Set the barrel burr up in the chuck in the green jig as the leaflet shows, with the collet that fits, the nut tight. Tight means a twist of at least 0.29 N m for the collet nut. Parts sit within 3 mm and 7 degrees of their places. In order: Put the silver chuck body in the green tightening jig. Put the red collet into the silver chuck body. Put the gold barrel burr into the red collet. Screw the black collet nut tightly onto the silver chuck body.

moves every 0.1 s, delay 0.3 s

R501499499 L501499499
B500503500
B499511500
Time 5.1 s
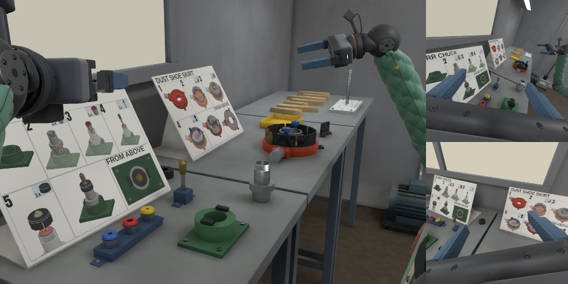C516 R560522535404522515509471595110e683614537 L454519390511514598599497490110e462579231

B498523500
B498534500
B497543500
B496551500
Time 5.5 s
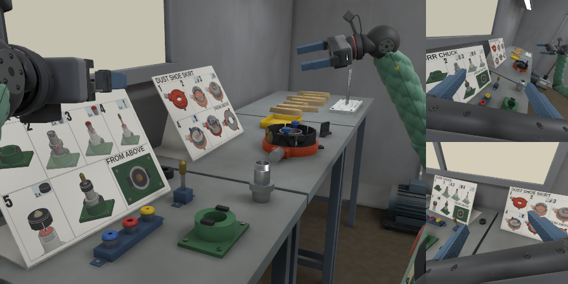C516 R559523533404522515509472596110e682614535 L454519388511514598599497490110e461579230

R501499500 B496559500
B496562500
B496564500
B496565500
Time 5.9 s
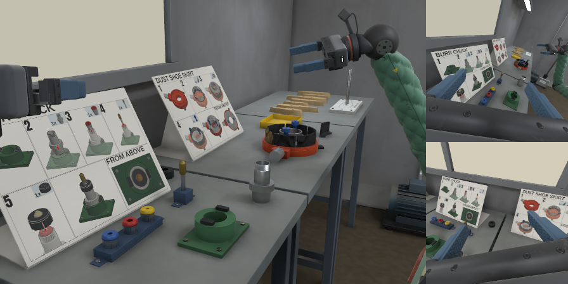C516 R548522512404522515509471595110e671613514 L442519367511514598599497490110e451579207

B496564500
B496557500
B496552500
B497541500
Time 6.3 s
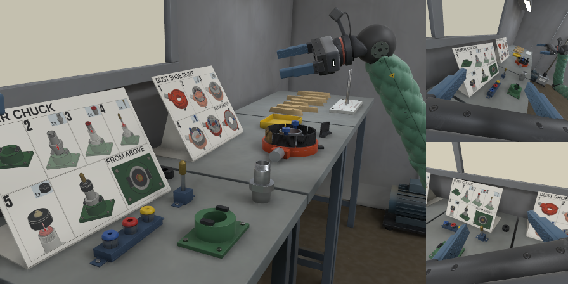C516 R537522490404522515509471595110e662614495 L431519345511514598599497490110e440579189

B498533500
B499522500
hold
hold
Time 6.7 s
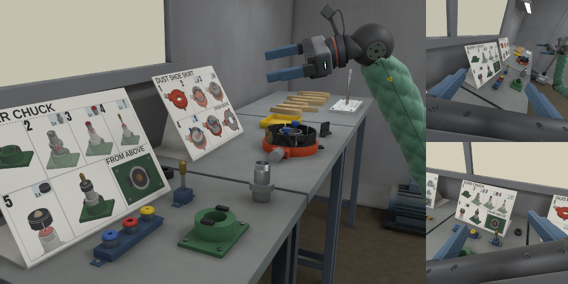C516 R527522470404522516509471595110e651614473 L421519326511514598599496490110e429580168

hold
hold
hold
hold
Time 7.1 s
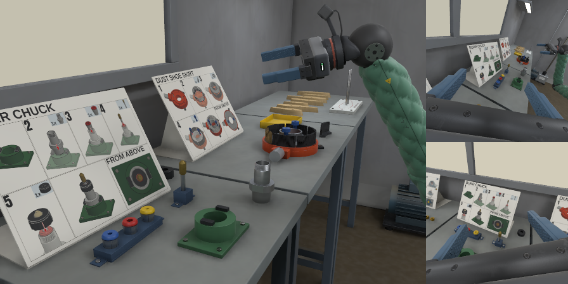C516 R526523469404522515509472595110e649614471 L421519325511514598599497490110e428580165

hold
hold
R502506501498502497478
R503513503496504493500
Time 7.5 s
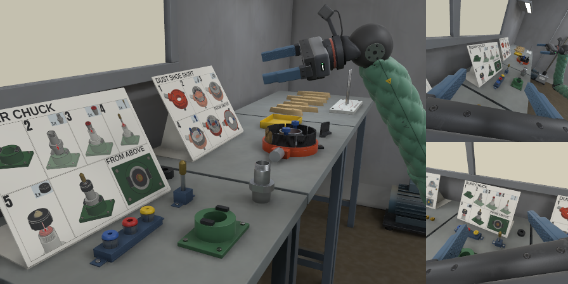C516 R526522469404522515509471595110e649614471 L420519324511514598599497490110e428579165

R504520505494506490500
R505524506492508488500
R506526507492508487500
R506527507492508486500
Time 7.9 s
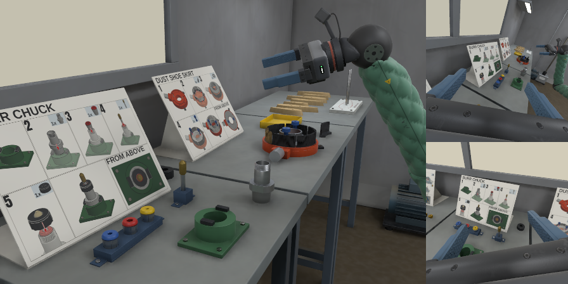C516 R527527470406529518511475596110e651613471 L421519324511514598599497490110e428579165

R506527506491509486500
R506527506491509486500
R506527506491508485500
R507527506491508485500
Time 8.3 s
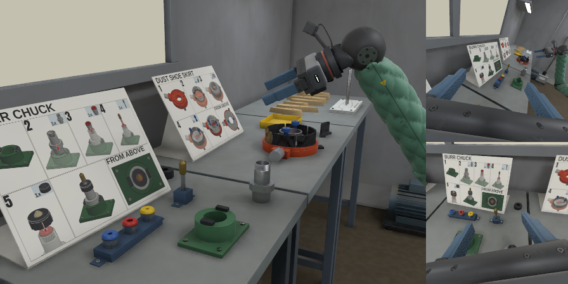C516 R529540474418551525520485597088e654608471 L421519324511514598599497490110e428579165

R507527506492509486500
R507527506492509486500e508480502
R507526505492508486500
R507526505491508486500
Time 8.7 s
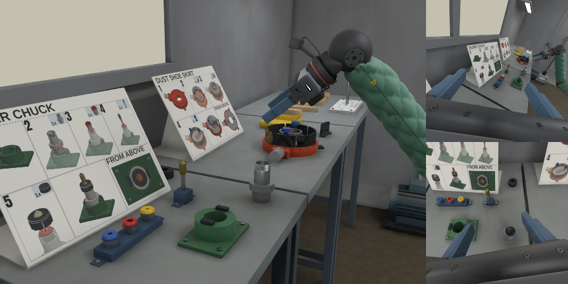C516 R532552477433570526530493595088e657602471 L420519324511514598599497490110e428579165

R507526505491508486500
R507526505491508486500
R507525505492508486500
R506524504492508487500
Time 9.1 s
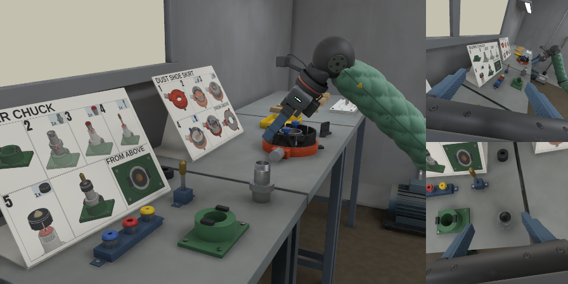C516 R534564480452585523540498592088e659595472 L421519324511514598599497490110e428579165

R503523503494506490500
R500521503497503494500
R500512502499501498500
hold
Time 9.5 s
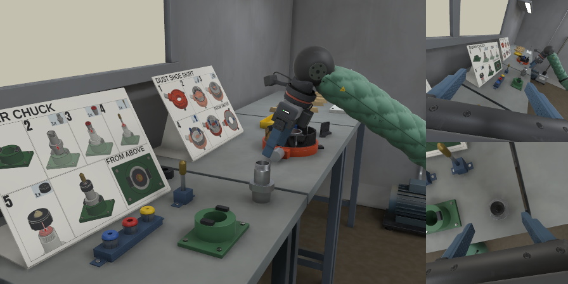C516 R536575482471594517549500587088e659590473 L420519324511514598599497490110e428579165

hold
hold
hold
hold
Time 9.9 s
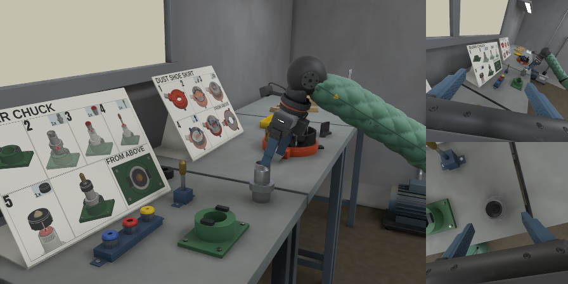C516 R536579483472595516550500587088e660591473 L421519324511514598599497490110e428579165

R500498498
R500497497
hold
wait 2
R497509502
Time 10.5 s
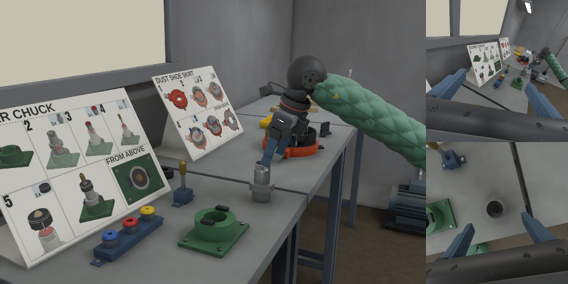C516 R536579482472595516550500587088e659590473 L421519324511514598599497490110e428579165

R494521504500499500500
R492529505e502501498
R491530505500498500500e503499498
R491527504
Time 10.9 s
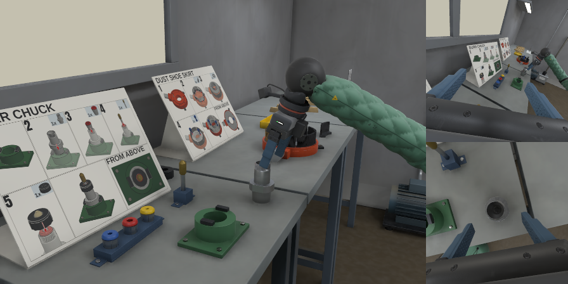C516 R534583483472595516550500587088e660592473 L421519324511514598599497490110e428579165

R493521503
R497512502501499500500
hold
R501499499
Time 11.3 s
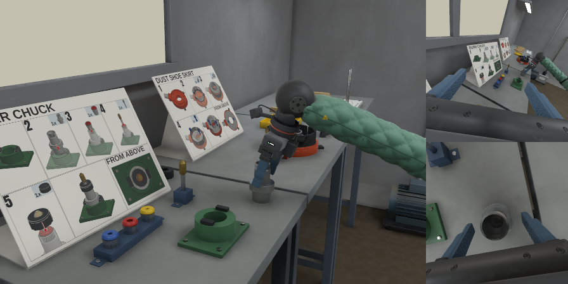C516 R531595485473595515548500588088e661593471 L421519324511514598599497490110e428579165

R501498498500500500460
R500498499500500500460
R500498499500500500460
R501499499500500500460
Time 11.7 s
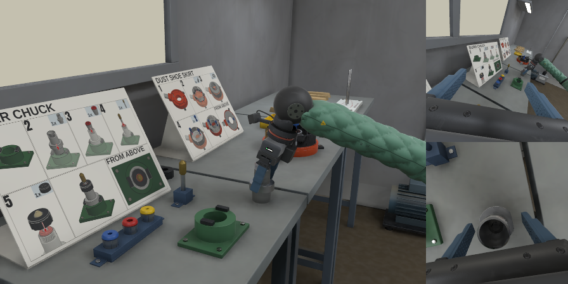C516 R530596486473595515547500588088e661593471 L421519324511514598599497490110e428579165

R501499499500500500490
R501499499500500500490
R501499499500500500490
hold
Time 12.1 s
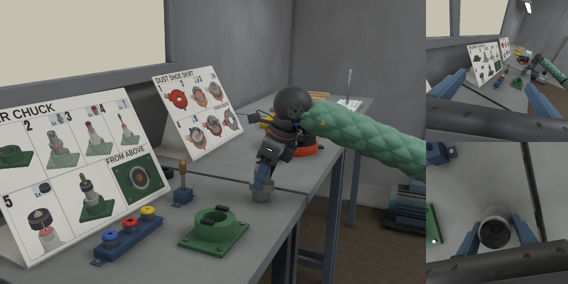C516 R530596486473595515547500588056e661593471 L420519324511514598599497490110e428580165

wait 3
R500488498
R499477496
R493465487
R487459476
R479466463
R473479455
R471488453
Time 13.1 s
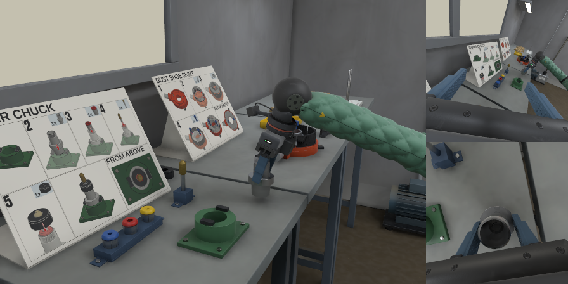C516 R528588482473595514547500588056e658582475 L421519325511514598599497490110e428579165

R471488452500499501500
R471488451e470421505
R472488453
R474490456500499500500
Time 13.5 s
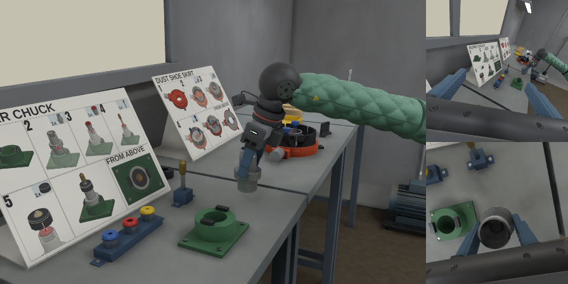C516 R516581464473595515547500588056e651552480 L420519324511514598599497490110e428579165

R477491460
R484499472
R492505484e478482500
R498505494
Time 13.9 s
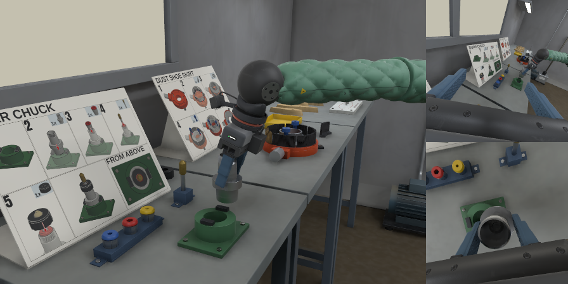C516 R504579445473595514546500589056e636523480 L420519324511514598599497490110e428579165

hold
hold
hold
R501497501
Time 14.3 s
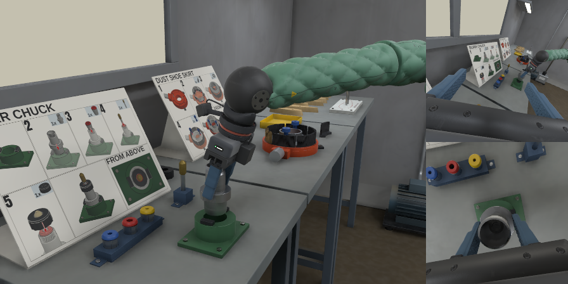C516 R501581439473595514546500589056e632519480 L420519324511514598599497490110e428579165

R500499503501500501500
R500505502
R500510501
R500512500
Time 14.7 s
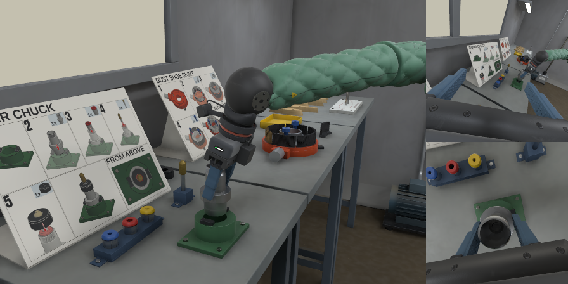C516 R501582440473595514546500589056e632520480 L420519324511514598599497490110e428579165

R499511500
R499509500
R500507501
R501505500
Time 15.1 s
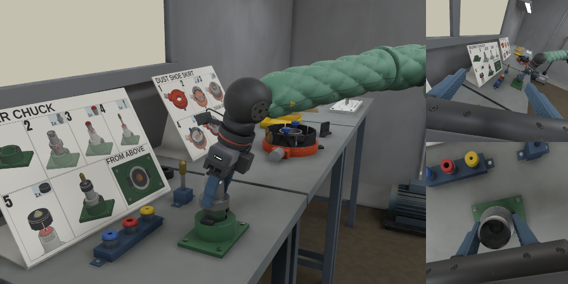C516 R500587440472595514546500589056e631521481 L420519324511514598599497490110e428579165

R503502499
R503499499
hold
hold
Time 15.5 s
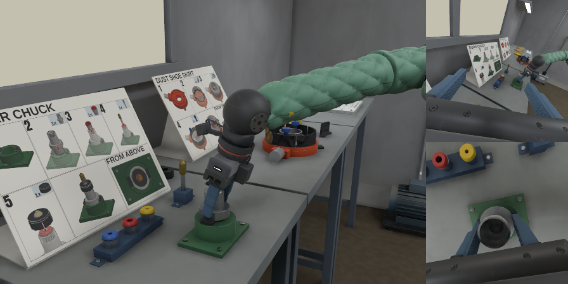C516 R500592440473595514546500589056e630522481 L420519324511514598599497490110e428579165

R501499499500501500518
hold
hold
R501498500
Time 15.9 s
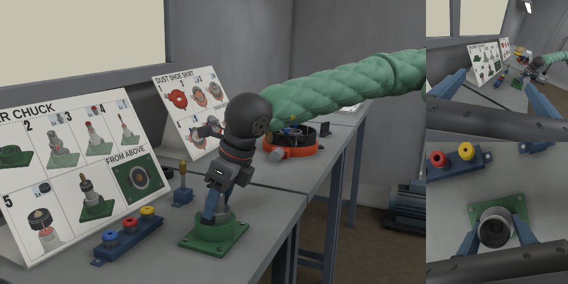C516 R500593440472595515546500589056e631523481 L420519324511514598599497490110e428579165

hold
hold
R501492499
R501479499
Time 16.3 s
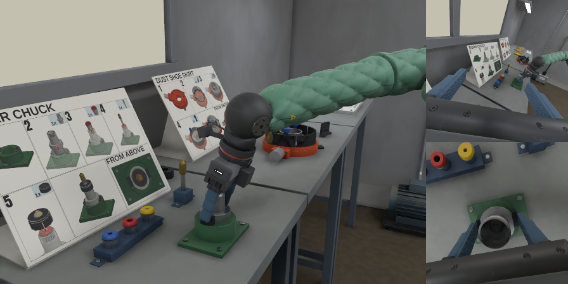C516 R500593440472595515546500589074e630522481 L420519324511514598599497490110e428579165

R496465499e495485496
R489454498e489474494
R475460496500501500476e472460492
R460477494e453453491
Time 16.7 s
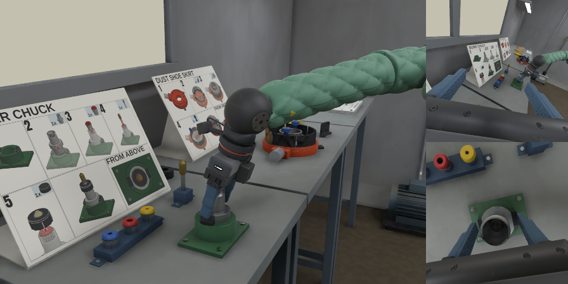C516 R500587440472595515546500589074e631520480 L420519324511514598599497490110e428579165

R450496493500501500500e440456492
R447510493500502500500e435465494
R448518493500502501500e433474494
R451521493500502502500e435482494
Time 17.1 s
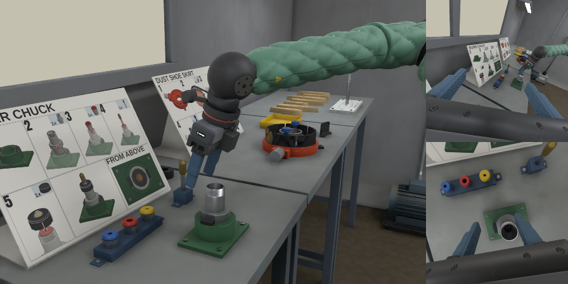C516 R490574439472595515547500588053e621507478 L421519324511514598599497490110e428579165

R459522495e444490496
R473522499500501501500e458499498
R486516501
R496507501
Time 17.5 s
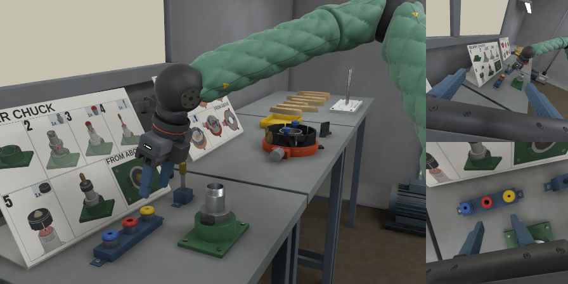C516 R465582435473595516550500587050e590493474 L420519324511514598599496490110e428579165

hold
R502499501
hold
hold
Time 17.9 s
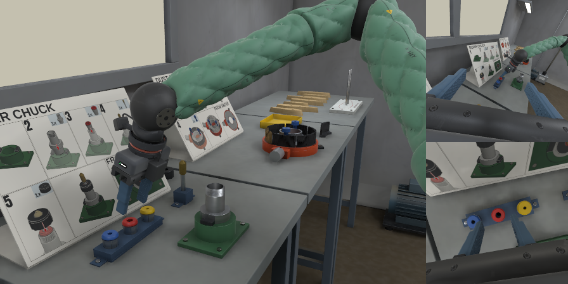C516 R459587435473595516551500586050e584494474 L420519324511514598599496490110e428579165

hold
R502499502
hold
hold
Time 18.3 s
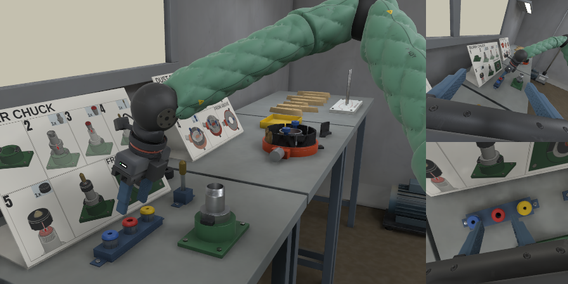C516 R459588435472595516550500586050e584494474 L420519324511514598599497490110e428579165

hold
R499509502
R496519504
R494523505
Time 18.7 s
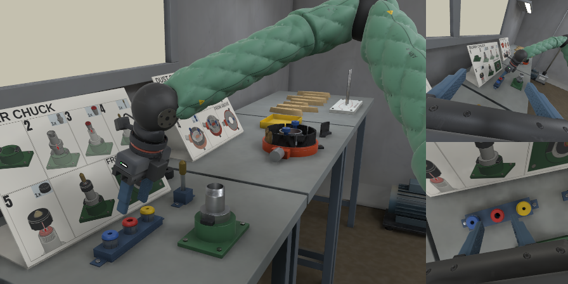C516 R459588436472595516550500586050e585494474 L420519324511514598599497490110e428579165

R495519504
R498511502
hold
hold
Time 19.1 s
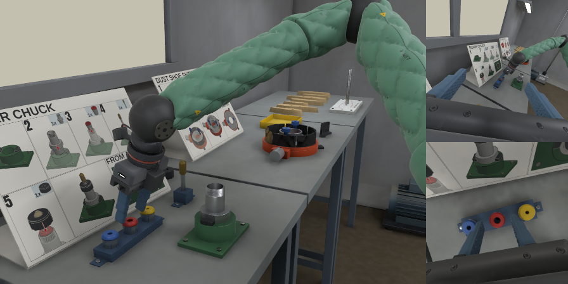C516 R457595437472595516550500586050e580496475 L420519324511514598599496490110e428579165

R502498500500500500460
R501499501500500500460
R501499501500500500460
R501499501500500500470
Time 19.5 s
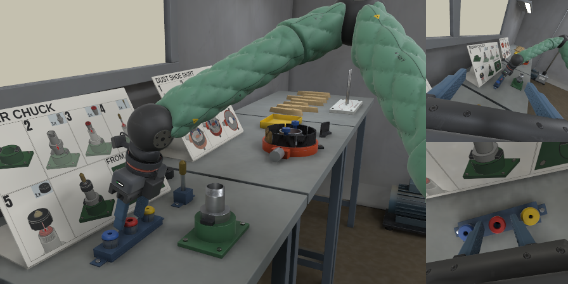C516 R456597438472595516551500586050e579496475 L420519324511514598599497490110e428579165

hold
hold
R502488500e499501501
R502476500e504497499
R507463500500501501500e512493497
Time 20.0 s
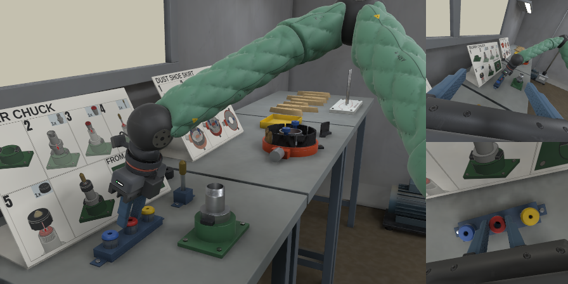C516 R456597438472595516550500586030e579496475 L420519324511514598599497490110e428579165

R514458501500502500500e519492496
R527462502500503500500
R539472503500505500500
R546477504500506500500
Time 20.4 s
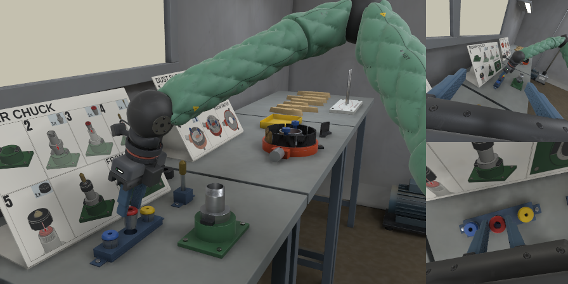C516 R458586438472595517551500586030e586494474 L420519324511514598599496490110e428579165

R547479504500506500500e543510503
R546480503500506500500e542514503
R547480503500507499500e543517503
R546480503500506499500e541518501
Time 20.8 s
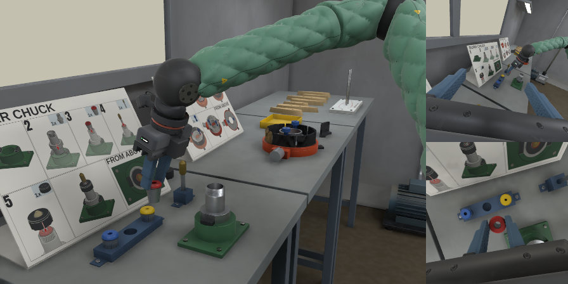C516 R474575439473594519557500582030e606495474 L421519324511514598599497490110e428579165

R543483503500506499500e538520501
R532493502e525517502
R519504502500503500500
R509505501
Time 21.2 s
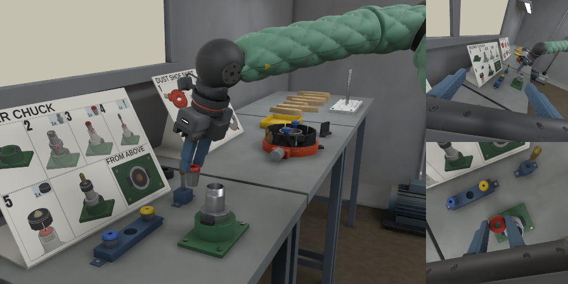C516 R493567440475594521564500577030e626505475 L420519324511514598599497490110e428579165

R504502500
hold
hold
hold
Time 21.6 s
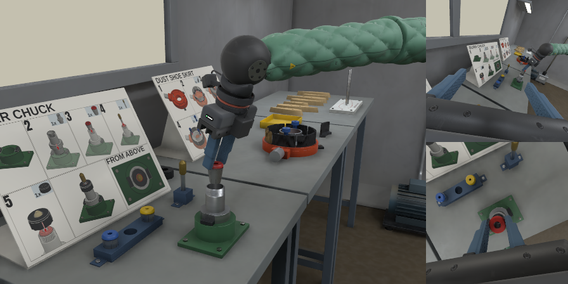C516 R500568441476595522567500574030e630509476 L420519324511514598599497490110e428579165

hold
R501498499
hold
hold
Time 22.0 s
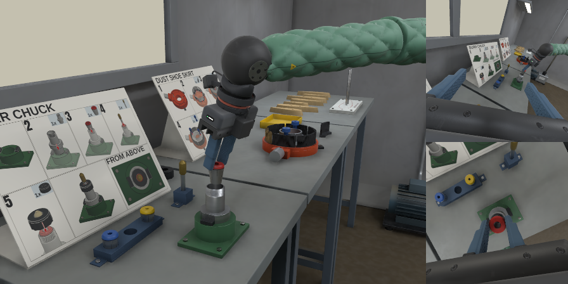C516 R501568441476595522567500574030e631509476 L420519324511514598599497490110e428579165

hold
R500500500
R499503500
R500509500
R501514499
R502516499
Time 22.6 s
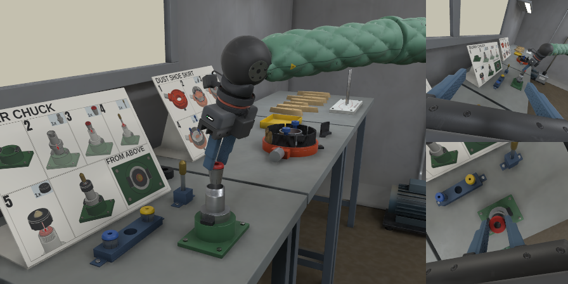C516 R500568440476595522567500574030e630508476 L420519324511514598599497490110e428579165

R502514500
R501511500
R501508500
hold
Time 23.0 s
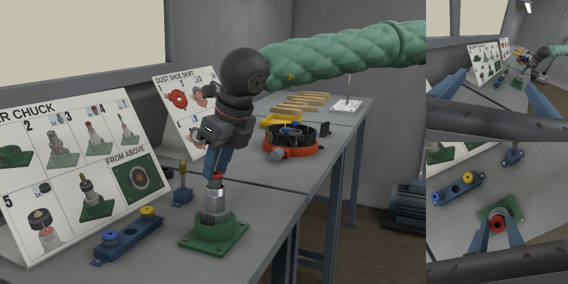C516 R500574440476595522567500574030e629510477 L420519324511514598599497490110e428579165

R501501500500500500518
hold
hold
hold
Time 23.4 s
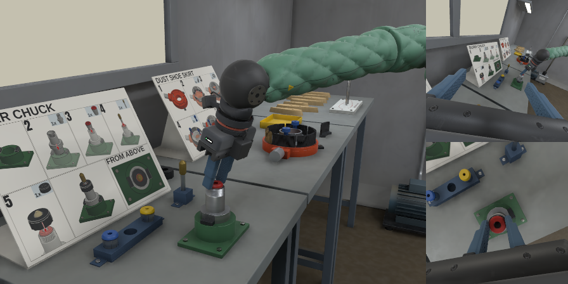C516 R500578440476595522567500574030e629511477 L420519324511514598599497490110e428579165

hold
hold
R501488502
R499479506500501500497
R493480519500502500507e496497500
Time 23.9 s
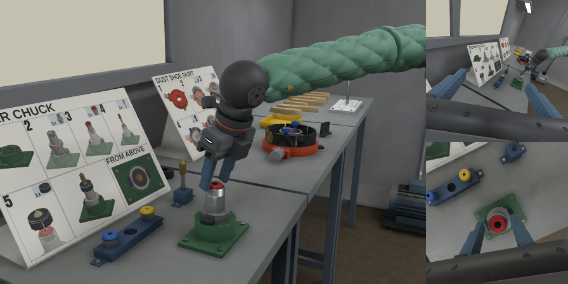C516 R500578440476595522567500574048e629510477 L420519324511514598599497490110e428579165

R487487533500503500500e493500502
R484495543500503500500e491502503
R484498545501503500500e490500503
R485499545501504501500e488499503
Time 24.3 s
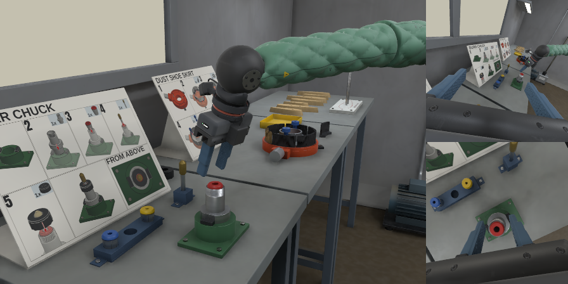C516 R498571446476595522568500573045e629509477 L420519324511514598599497490110e428579165

R484499545501504501500e487498503
R485499542501504501500e485497503
R485501539500504500500e483497503
R488506530
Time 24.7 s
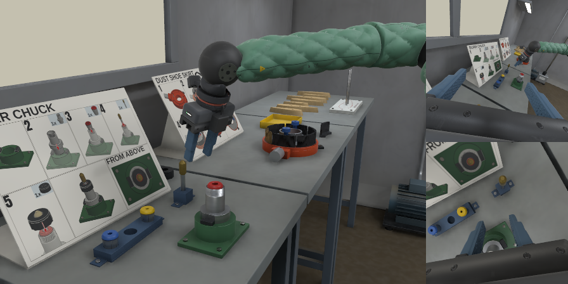C516 R490571466478595524572500569045e627511478 L420519324511514598599497490110e428579165

R493511518501501501500
R497507507
hold
R501498499500500500500
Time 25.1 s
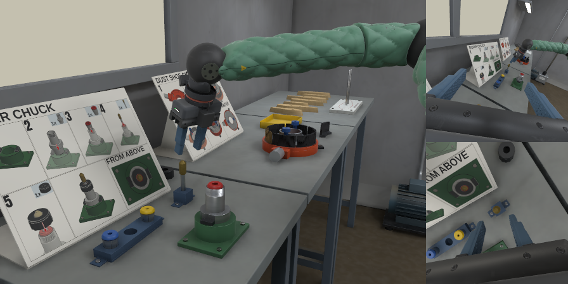C516 R484574481479595524575500566045e622511479 L420519324511514598599496490110e428579165

hold
hold
R499506502
R497514504
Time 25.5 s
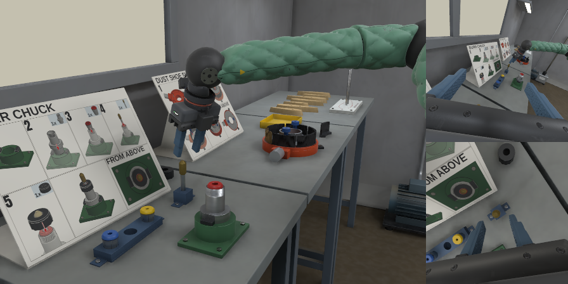C516 R484574481478594525575500566045e621511479 L421519324511514598599497490110e428579165

R496520505
R496521505
R497518504
R497514503
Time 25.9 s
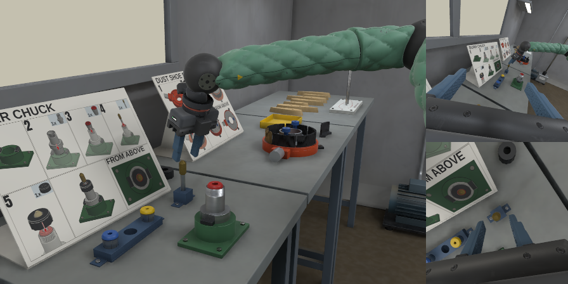C516 R483579482478594525575500566045e620511480 L420519324511514598599497490110e428579165

R499507502
hold
hold
R501498499500500500460
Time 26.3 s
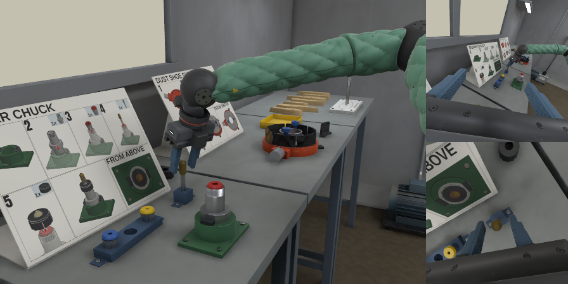C516 R481587484478594525575500566045e617512481 L420519324511514598599497490110e428579165

R501499499500501500460
R500499500500500500460
R501499500500500500461
hold
hold
